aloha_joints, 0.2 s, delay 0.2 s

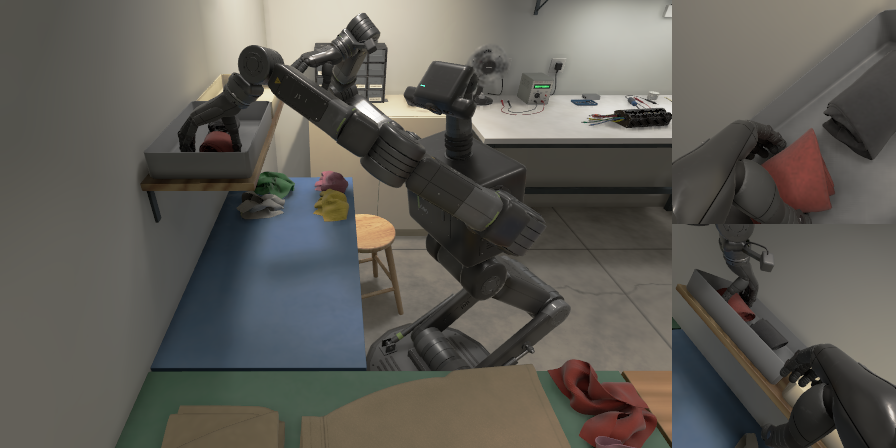R joints 145 69 -59 120 -86 107 -130, 347 -301 1221, 39 1 -92, 92 1 39, 62, tips 15 8 124, 21 85 125, 4 85 125, -12 86 121, -27 88 110. L joints 134 -13 -85 31 93 -76 24, 624 -128 1175, 11 -5 -99, -91 40 -12, 86, tips 15 6 124, 21 -94 126, 4 -95 126, -12 -95 122, -27 -96 107. Torso joints 171. Base. Camera 702 760 1538, -32 -77 -55, -92 39 0
[2.342, -0.219, -1.487, 0.535, 1.623, -1.321, 0.413, 0.89, 0.015, 0.006, 0.124, 0.021, -0.094, 0.126, 0.004, -0.095, 0.126, -0.012, -0.095, 0.122, -0.027, -0.096, 0.107, 2.533, 1.202, -1.035, 2.087, -1.504, 1.860, -2.276, 0.65, 0.015, 0.008, 0.124, 0.021, 0.085, 0.125, 0.004, 0.085, 0.125, -0.012, 0.086, 0.121, -0.027, 0.088, 0.110, 0.171, 0.000, 0.000, 0.000]

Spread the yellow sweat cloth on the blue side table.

[2.413, -0.176, -1.484, 0.583, 1.605, -1.253, 0.442, 0.85, 0.015, 0.001, 0.125, 0.021, -0.095, 0.126, 0.004, -0.095, 0.126, -0.012, -0.095, 0.122, -0.027, -0.097, 0.107, 2.528, 1.208, -1.037, 2.093, -1.504, 1.855, -2.275, 0.65, 0.015, 0.008, 0.124, 0.021, 0.086, 0.125, 0.004, 0.086, 0.125, -0.012, 0.086, 0.121, -0.027, 0.089, 0.109, 0.172, 0.000, 0.000, 0.000]
